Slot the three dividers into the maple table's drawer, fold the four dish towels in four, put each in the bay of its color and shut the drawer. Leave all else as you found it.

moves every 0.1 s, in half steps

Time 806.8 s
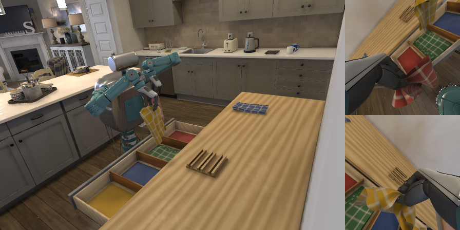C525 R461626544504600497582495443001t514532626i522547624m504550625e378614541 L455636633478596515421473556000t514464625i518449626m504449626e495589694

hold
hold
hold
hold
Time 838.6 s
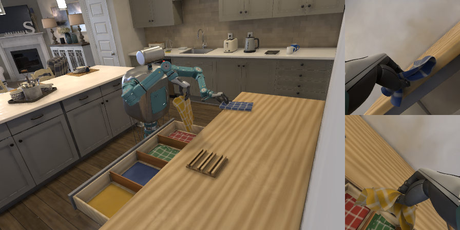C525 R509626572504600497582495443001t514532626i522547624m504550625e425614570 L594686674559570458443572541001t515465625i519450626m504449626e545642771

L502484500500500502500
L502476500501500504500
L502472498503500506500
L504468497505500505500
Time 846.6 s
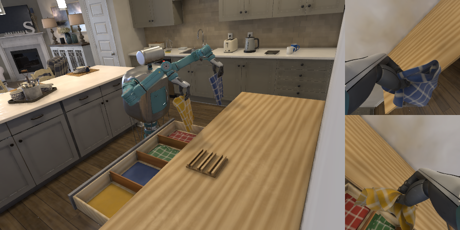C525 R509626572504600497582495443001t514532626i522547624m504550625e425614570 L578626673500600500418500558001t515465625i519450625m504450626e547597757

B499495500
B498489500
B497482500
B497476500
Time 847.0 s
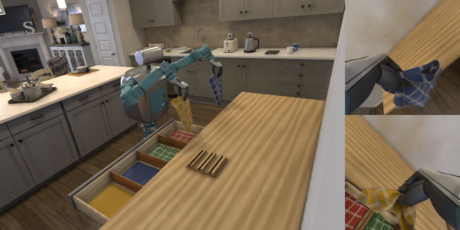C525 R506626569504600497582495443001t514532626i522547624m504550625e422613566 L575626670500600500418500558001t515465625i519450625m504450626e544597754

B496470500
B495465500
B494460500
B493454500
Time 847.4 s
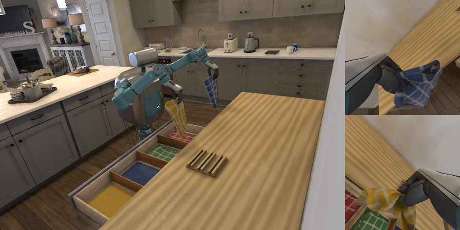C525 R495626558504600497582495443001t514532626i522547624m504550625e411613555 L565626659500600500418500558001t515465625i519450625m504450626e534597743

B492449500
B491445500
B491442499
B491439499
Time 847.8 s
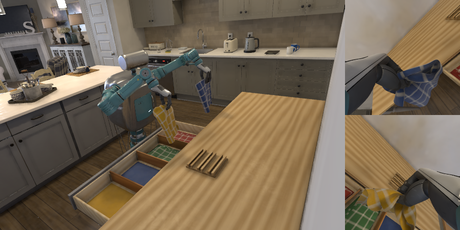C525 R478626540504600497582495442001t514532626i522547624m504550625e394613538 L547626641500600500419500558001t515465625i519450625m504450626e517597725

B491435500
B490433500
B489431500
B489430500
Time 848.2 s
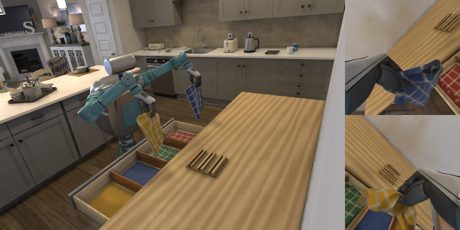C525 R457626519504600497582495442001t514532626i522547624m504550625e373613516 L527626619500600500419500558001t515465625i519450625m504450626e496597704

B490429500
B490429500
B489430500
B489431500
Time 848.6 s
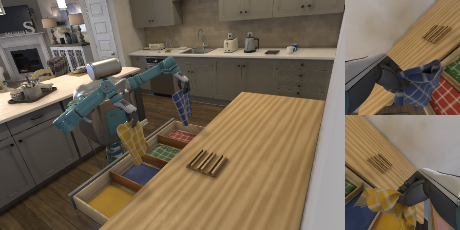C525 R435626496504600497582495442001t514532626i522547624m504550625e351614493 L505626596500600500419500558001t515465625i519450625m504450626e474597681

B490432499
B490434499
B491437500
B491440500
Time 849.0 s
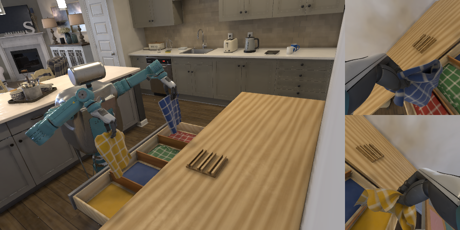C525 R414626474504600497582495442001t514532626i522547624m504550625e331614472 L484626575500600500419500558001t515465625i519450625m504450626e453597659

B492444500
B492448500
L502500500 B493453500
B494458500
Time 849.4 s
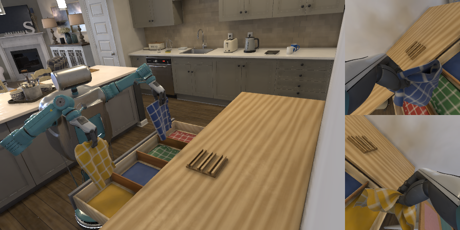C525 R398626457504600497582495442001t514532626i522547624m504550625e314614455 L467626558500600500419500558001t515465625i519450625m504450626e437597642

B494463500
B495469500
B496475500
B497481500
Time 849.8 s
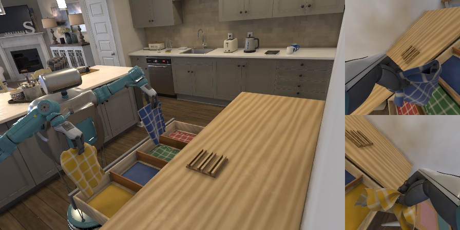C525 R388626447504600497582495442001t514532626i522547624m504550625e304613445 L457626547500600500419500558001t515465625i519450625m504450626e427597632

B498486500
B499493500
hold
hold
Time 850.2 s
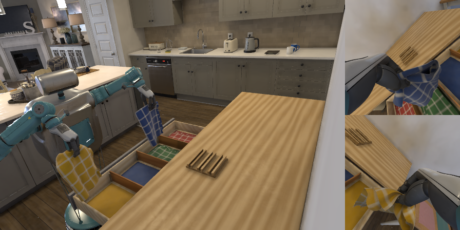C525 R385626444504600498582495442001t514532626i522547624m504550625e301614442 L455626544500600500419500558001t515465625i519450625m504450626e424597629

hold
hold
hold
hold
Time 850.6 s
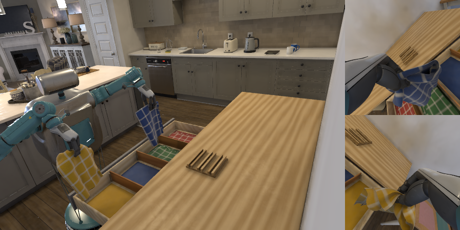C525 R385626444504600497582495442001t514532626i522547624m504550625e302613442 L455626545500600500419500558001t515465625i519450625m504450626e424597629

hold
hold
hold
hold
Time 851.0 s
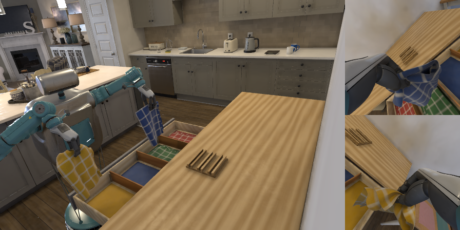C525 R385626444504600497582495442001t514532626i522547624m504550625e302613442 L455626545500600500419500558001t515465625i519450625m504450626e424597629

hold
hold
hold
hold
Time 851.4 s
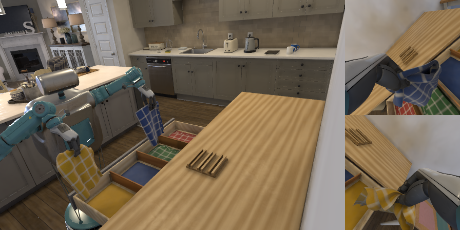C525 R385626444504600497582495442001t514532626i522547624m504550625e302613442 L455626545500600500419500558001t515465625i519450625m504450626e424597629

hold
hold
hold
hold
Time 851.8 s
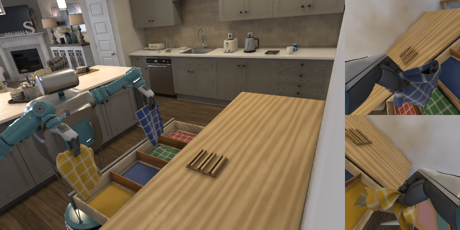C525 R385626444504600497582495442001t514532626i522547624m504550625e302614442 L455626545500600500419500558001t515465625i519450625m504450626e424597629

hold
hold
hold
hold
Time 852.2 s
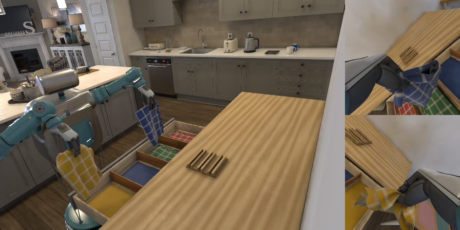C525 R385626444504600497582495442001t514532626i522547624m504550625e302614442 L455626545500600500419500558001t515465625i519450625m504450626e424597629

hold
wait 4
L491500498
L481502496500500502500
L462502493503500504500
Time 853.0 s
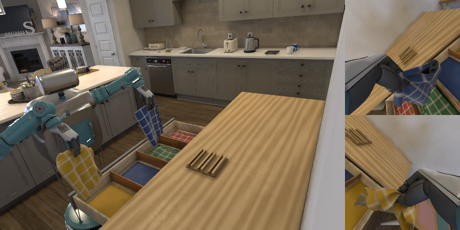C525 R385626444504600497582495442001t514532626i522547624m504550625e302614442 L453626544500600500419500558001t515465625i519450625m504450626e424597629

L448502492503500506500
L439502489503500506500
L437504488503500506500
L437504488505500505500
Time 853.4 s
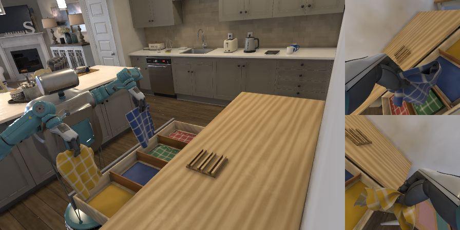C525 R385626444504600497582495442001t514532626i522547624m504550625e302613442 L439627542496600503419495558001t515465625i519450625m504450626e424595627

L437504488505500507500
L435504488503500507500e494480481
L435504488503500507500
L435504490505500507500
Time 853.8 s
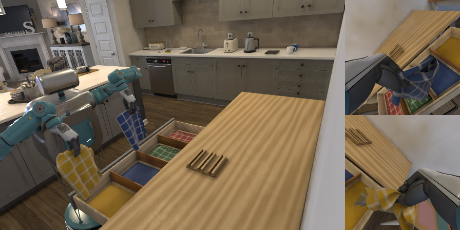C525 R385626444504600497582495442001t514532626i522547624m504550625e302614442 L425628540491599506419489558001t515465625i519450625m504450626e423592623

L435504490505500507500
L435504492503500507500
L436504496503500507500
L435504498505500507500
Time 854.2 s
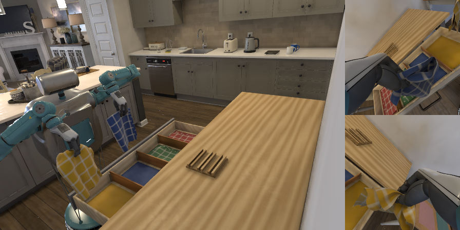C525 R385626444504600497582495442001t514532626i522547624m504550625e302614442 L413629539487599509419484557001t515465625i519450625m504450626e422589618

L435506500505500507500
L435506500506500509500
L435506502506500509500e490480478
L438506504506500509500
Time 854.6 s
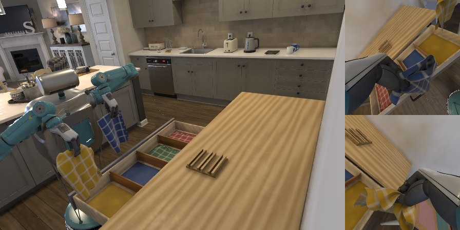C525 R386626444504600497582495442001t514532626i522547624m504550625e302614442 L397630540481597514421477556001t515465625i519450625m504450626e421585612

L444506505505500507500
L458504504503500506500
L474502501503500504500
L486502501
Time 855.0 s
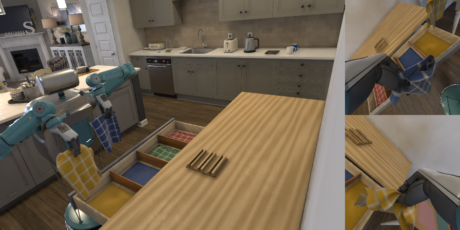C525 R385626444504600497582495442001t514532626i522547624m504550625e302614442 L389631540478596516421473555001t515465625i519450625m504450626e419583609

L496500501500500502500
hold
hold
hold
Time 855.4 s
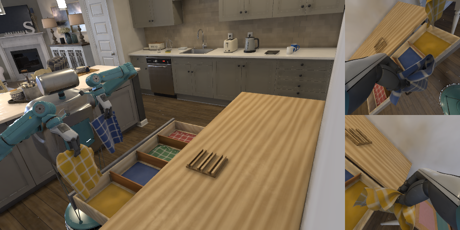C525 R385626444504600497582495442001t514532626i522547624m504550625e302614442 L388631541477596516421472555001t515465625i519450625m504450626e419583609

hold
hold
hold
hold
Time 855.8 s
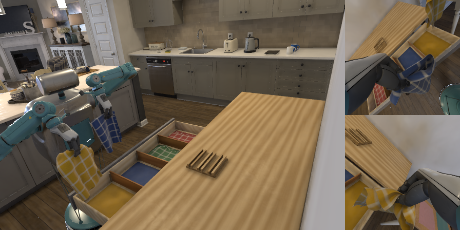C525 R385626444504600497582495442001t514532626i522547624m504550625e302614442 L389631541477596516422472555001t515465625i519450625m504450626e419583609

hold
hold
hold
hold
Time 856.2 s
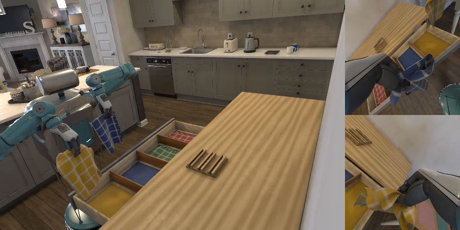C525 R385626444504600497582495442001t514532626i522547624m504550625e302614442 L389631541477596516421472555001t515465625i519450625m504450626e419583609

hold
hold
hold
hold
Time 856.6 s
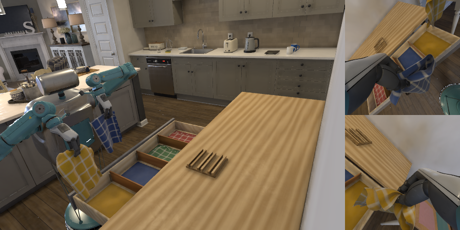C525 R385626444504600497582495442001t514532626i522547624m504550625e302614442 L389631541477596516421472555001t515465625i519450625m504450626e419583609

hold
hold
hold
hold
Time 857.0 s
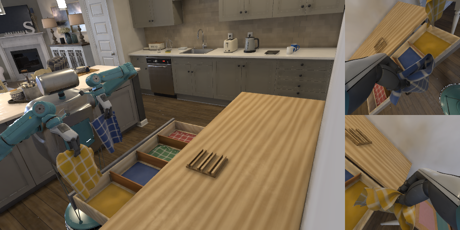C525 R385626444504600497582495442001t514532626i522547624m504550625e302614442 L389631541477596516421472555001t515465625i519450625m504450626e419583609

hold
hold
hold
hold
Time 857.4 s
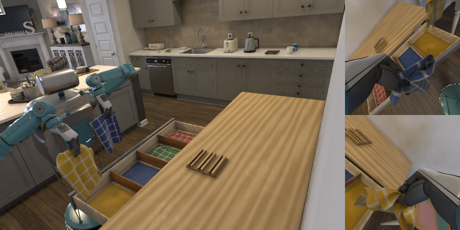C525 R385626444504600497582495442001t514532626i522547624m504550625e302614442 L389631541477596516421472555001t515465625i519450625m504450626e419583609

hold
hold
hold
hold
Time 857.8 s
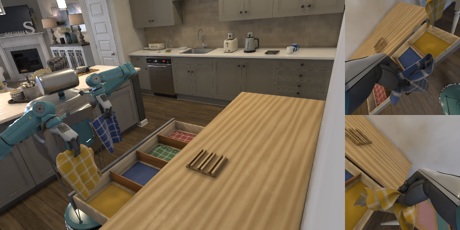C525 R385626444504600497582495442001t514532626i522547624m504550625e302614442 L389631541477596516421472555001t515465625i519450625m504450626e419583609

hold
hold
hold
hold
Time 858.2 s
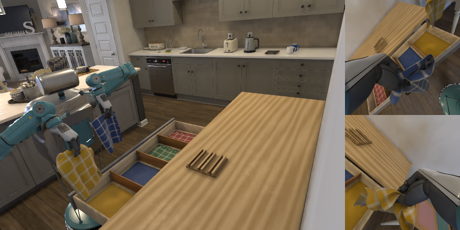C525 R385626444504600497582495442001t514532626i522547624m504550625e302614442 L389631541477596516421472555001t515465625i519450625m504450626e419583609

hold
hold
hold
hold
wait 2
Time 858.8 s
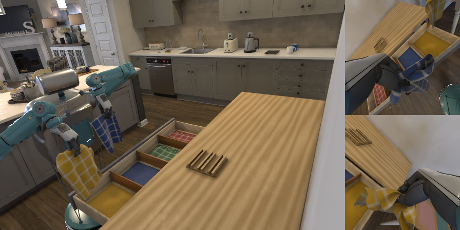C525 R385626444504600497582495442001t514532626i522547624m504550625e302614442 L389631541477596516421472555001t515465625i519450625m504450626e419583609

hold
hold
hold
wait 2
L500506500
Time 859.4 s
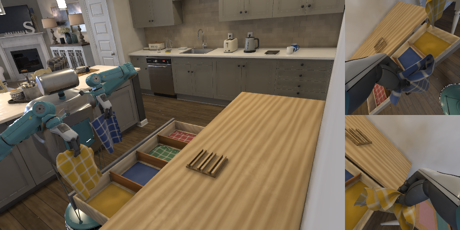C525 R385626444504600497582495442001t514532626i522547624m504550625e302614442 L389631541477596516421472555001t515465625i519450625m504450626e419583609

L502512498
L504522497
L504532497500500502500
L504538497
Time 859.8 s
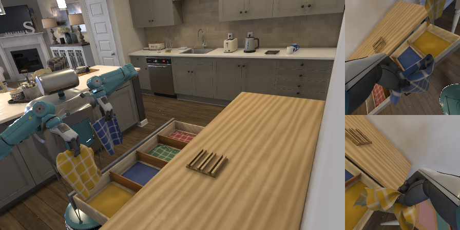C525 R385626444504600497582495442001t514532626i522547624m504550625e302614442 L389634540477596516422472555001t515465625i519450625m504450626e420585608

L506538497
L509536494
L515532491500500502500
L518530486
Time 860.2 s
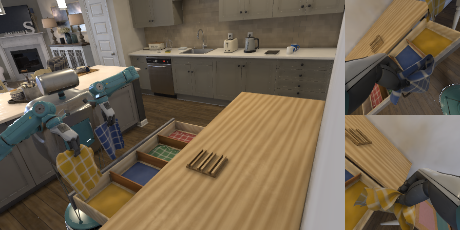C525 R385626444504600497582495442001t514532626i522547624m504550625e302614442 L391643539476596517422471555001t515465625i519450625m504450626e423589607

L521526484
L525522483
L529520482e503510493
L531520480e502510491
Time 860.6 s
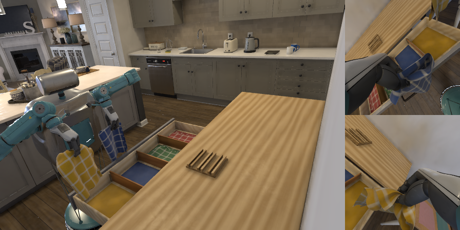C525 R385626444504600497582495442001t514532626i522547624m504550625e302614442 L396648535475595517422470555001t515465625i519450625m504450626e424593605

L529520480e502510489
L529520480
L529520480500500498500
L529520480
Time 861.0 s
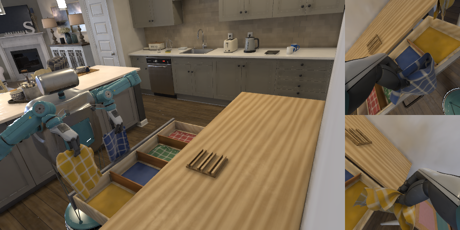C525 R385626444504600497582495442001t514532626i522547624m504550625e301613442 L402653531475595517422470555001t515465625i519450625m504450626e425595604

L529522480
L527524481
L525524483
L523524483
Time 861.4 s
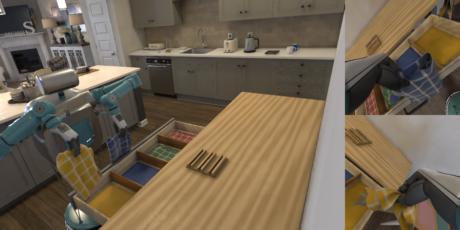C525 R385626444504600497582495442001t514532626i522547624m504550625e301613442 L408658527476595517422470555001t515465625i519450625m504450626e426599601

L525526483
L525528483498500498500
L525526483
L523526483
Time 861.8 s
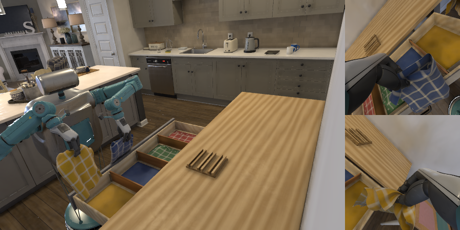C525 R385626444504600497582495442001t514532626i522547624m504550625e301613442 L414663523476596516422471555001t515465625i519450625m504450626e427603599

L523526483500500498500
L523526483
L524524485
L516518489
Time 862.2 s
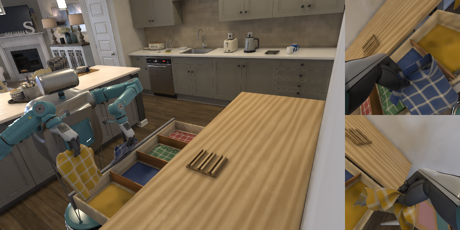C525 R385626444504600497582495442001t514532626i522547624m504550625e301613442 L419669519477596516422472555001t515465625i519450625m504450626e427607596

L509510492
L506504497
hold
hold
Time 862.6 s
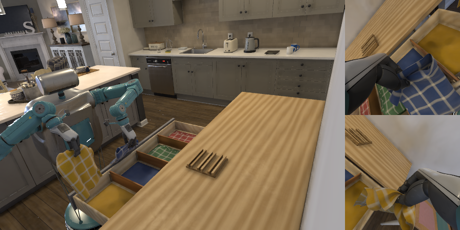C525 R385626444504600497582495442001t514532626i522547624m504550625e301613442 L420670518477596516422472555001t515465625i519450625m504450626e427608596

hold
hold
hold
L500498498
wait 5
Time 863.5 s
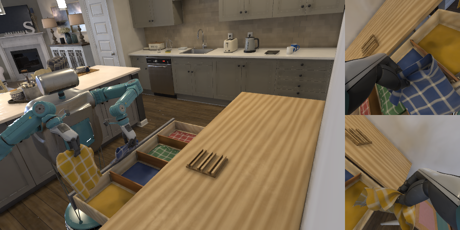C525 R385626444504600497582495442001t514532626i522547624m504550625e301613442 L420670518477596516422472555001t515465625i519450625m504450626e427608596

L502504498
L507510495
L512516490500500498500e499502492
L517522484
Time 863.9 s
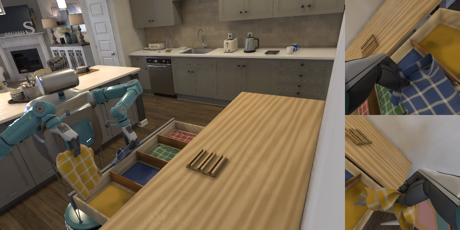C525 R385626444504600497582495442001t514532626i522547624m504550625e302613442 L421672517478596516421472555001t515465625i519450625m504450626e427608595

L519526484
L521530482498500498500
L523528481
L523528481
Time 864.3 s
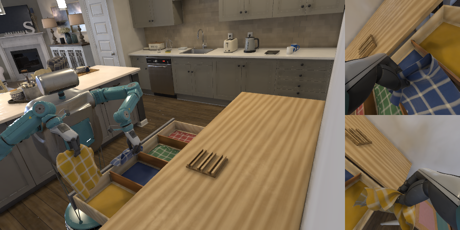C525 R385626444504600497582495442001t514532626i522547624m504550625e302613442 L426678513478596515421473556001t515465625i519450625m504450626e426612591

L521528482
L521530484
L523528483498500498500
L521528482
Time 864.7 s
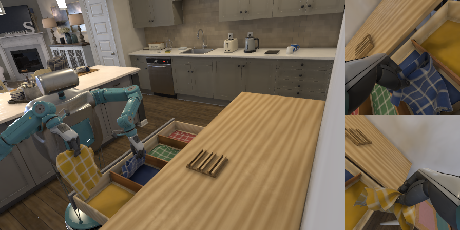C525 R385626444504600497582495442001t514532626i522547624m504550625e302613442 L431685509479597515421474556001t515465625i519450625m504450626e426616588

L521528482498500498500
L521530482
L521528484497500496500
L521528484e493512483
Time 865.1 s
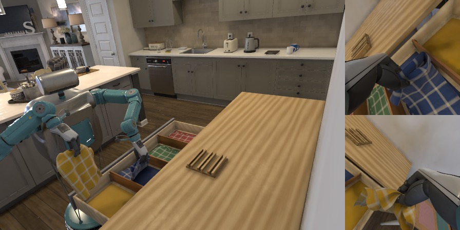C525 R385626444504600497582495442001t514532626i522547624m504550625e302613442 L436691505480597514421476556001t515465625i519450625m504450626e425621584

L522530486497500496500
L522530486497500494500
L522532486497500494500
L522530486497500494500
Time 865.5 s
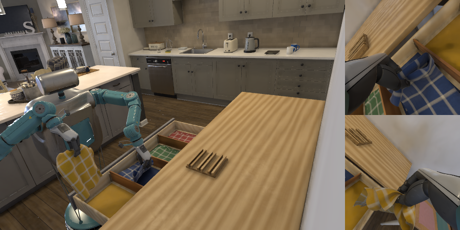C525 R385626444504600497582495442001t514532626i522547624m504550625e301613442 L440698501483598512420479557001t515465625i519450625m504450626e423625581

L520530486
L520530486497500496500
L520532486495500495500
L518532486495500493500
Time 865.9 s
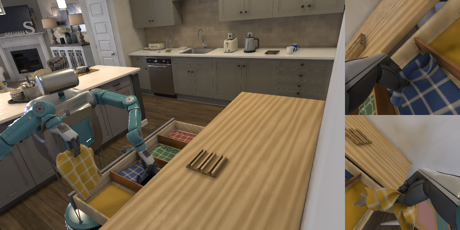C525 R385626444504600497582495442001t514532626i522547624m504550625e301613442 L445704498486599510420483557001t515465625i519450625m504450626e421630577

L516534489497500494500
L518534488497500494500
L516532489495500493500
L515530491495500493500
